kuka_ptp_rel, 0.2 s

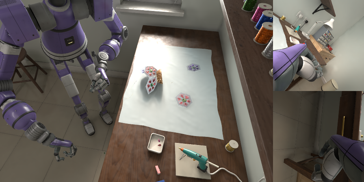R joints 33 46 -30 84 -112 30 78, 498 -298 657, 64 -25 -72, 10 96 -25, 14, tips 18 27 107, 18 67 108, 6 43 75, -10 40 66. L joints 12 32 -46 131 -53 -26 146, 358 -34 899, 37 -92 -14, -93 -37 -2, 0, tips 15 -42 123, 18 -53 125, 6 -44 68, -10 -41 60. Torso joints 414. Camera 956 -173 1590, -52 36 -78, 57 82 -1

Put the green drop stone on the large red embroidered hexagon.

R: PTP_REL {A1 -2.43, A2 -2.10, A3 0.87, A4 -2.31, A5 1.74, A6 -0.82, A7 3.27}
R: GRIP(13.5)
